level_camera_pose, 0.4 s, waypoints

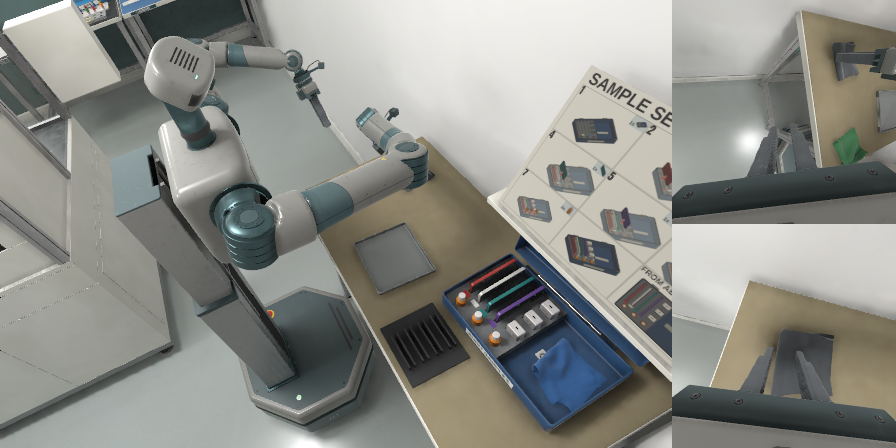R 60 1038 1107, 38 91 18, 50 -4 -86, 40. L -214 961 1297, 30 89 -33, 37 -43 -83, 23. Base. Camera 1078, -14 77 63, 98 18 0
R515759527538591518550496414040 L446740574530589467537457417023 B500500500

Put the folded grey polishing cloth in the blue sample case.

R515765527538591518550496413040
